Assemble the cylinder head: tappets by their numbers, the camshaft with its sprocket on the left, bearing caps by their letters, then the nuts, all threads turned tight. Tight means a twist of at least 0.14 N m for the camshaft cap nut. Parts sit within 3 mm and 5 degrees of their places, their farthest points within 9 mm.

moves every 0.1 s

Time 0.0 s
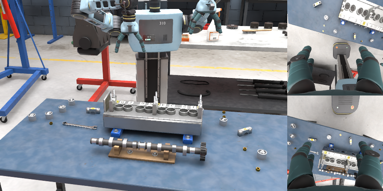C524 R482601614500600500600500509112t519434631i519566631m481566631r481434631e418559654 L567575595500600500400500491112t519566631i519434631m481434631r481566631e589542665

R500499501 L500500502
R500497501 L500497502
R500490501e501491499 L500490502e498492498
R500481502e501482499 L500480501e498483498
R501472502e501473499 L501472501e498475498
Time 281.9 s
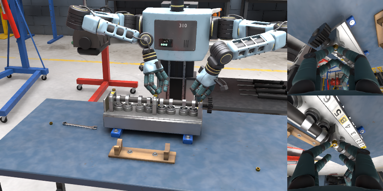C524 R515631555526591468578500563021t519481631i519519631m481518631r481482631e428558585 L555631540472591531425500434005t518512629i519490629m481495628r481504628e640571554

R500499500t500504500i500495500m500495500r500504500 L500503501500514500500
L501504502500528500500
Rt500504500i500495500m500495500r500505500 L502504503500539500500
R499501500t500505500i500495500m500495500r500505500 L502504503500543500500
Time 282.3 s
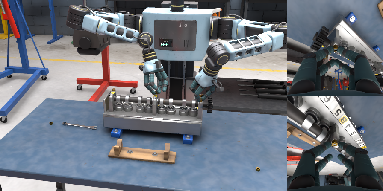C524 R515631555526591468578500563014t519484631i519514631m481514631r481486631e429558585 L556631541482591537410500456006t518512629i519490629m481495628r481504628e636571551

Rt500505500i500495500m500496500r500504500 L502503502500544500500
Rt500505500i500499500r500504500 L503502502501543500500i499545458m500540461r500461460
Rt500503499i500494498m500496499r500504499 L503502502501542500500
Rt500512494i500481491m500483492r500516492 L503502501501541500500t501467477i499545457
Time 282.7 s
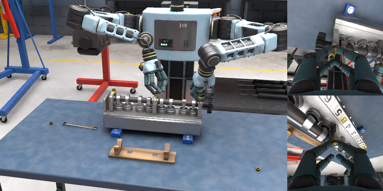C524 R514631555525591468578500563012t518486632i519514632m481510631r481490631e428558585 L557631541498591541400501494005t518511629i519490630m481495628r481504628e629572547

Rt500520490i500469482m500473483r500526484 L503502501500539501500e478499489
Rt500520489i500468480m500473482r500526483 L503502501500537501500
Rt500522488i500464476m500472479r500528480 L502502500500534500500
Rt500523487i500462473m500470477r500530478 L502502500501530500500
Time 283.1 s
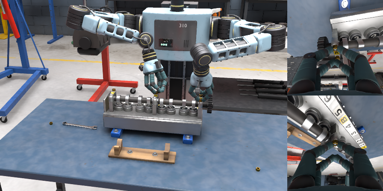C524 R514631555526591468578500563007t519489629i519512631m481504628r481495628e428558585 L559631541515591538407500537005t520511629i519489630m481495628r481504628e623571544

Rt500524486i500460470m500468475r500531475 L501502500501522500500
Ri500460469m500468474r500532474
Lt498468478i499546456
Rt500525485i500459468m500467473r500532474 L500502501
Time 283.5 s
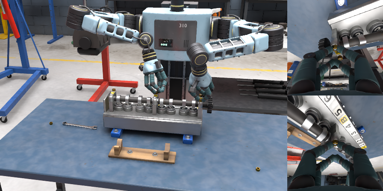C524 R514631555526591468578500563006t519489629i519512631m481504628r481495628e428558585 L559631541520591536413500549006t521511628i519489630m481495628r481504628e621571543

hold
Ri500459467r500533473
Rm500467472
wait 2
L500503501t499482491i500529482m500524484r500476483
Lt500499500i500499500m500499500r500499500
Lt500502500i500498500m500498500r500502500
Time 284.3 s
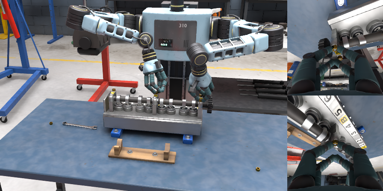C524 R514631555526591468578500563006t519489629i519512631m481504628r481495628e428558585 L559631541520591536413500550007t520511629i519487630m481494628r481504628e621571543

Lt500504500i500497500m500496500r500504500
Ri500458466 Lt500504500
hold
Li500499500
Lt500498500
R500501501500503500500
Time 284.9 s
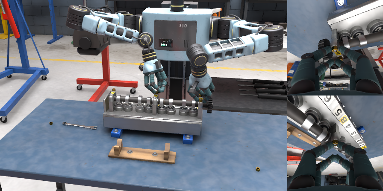C524 R514631555526591468578500563006t519489629i519512631m481504628r481495628e428558585 L559632541521591536414500550016t520516629i519484631m481490628r481508628e620572543

R499502501500516500500 L500499501499499500500
R498503501500531500500e517497483 L500497501498498501500
R497503500500543500500 L502494502495494503500
R496502500500548500500 L504492502491489505500
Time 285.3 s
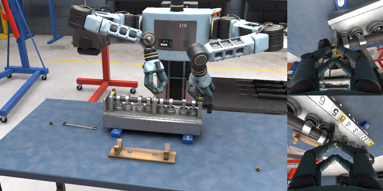C524 R514631554517591463591500542006t518489629i519511631m481504628r481495628e432557581 L559632541519592535413500549014t520514629i519484631m481490628r481508628e621571543

R496502501500548500500t500526485i500458465m500466471r500534472 L506489503486483506500
R496501501499547500500t500527484i500458464m500465470r500535471e532499476 L506487504481479507500
R496501502499546500500e532499478 L507486505479476507500
R496501502499544500500 L506487505478476506500t500501500i500499500m500496501r500506501
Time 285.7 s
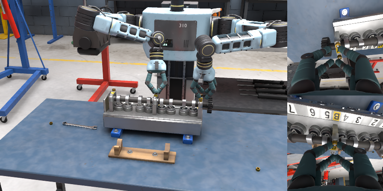C524 R512631554497591459600500492006t517489630i519510630m481504628r481495628e441557574 L561628541507598520405501530014t520514629i519484631m481490628r481508628e631569548

R496501503499540500500 L505489504481479505500t499503501i500498500m500494502r500508502
R497501503500535500500 L503491503486484503500t499504501m500493502r500508502
R498501503500525500500t502527483i500459466r500534471 L502494502491490501500t499504502m500494502r500506502
R498501502 L501496502495494500500r500504501
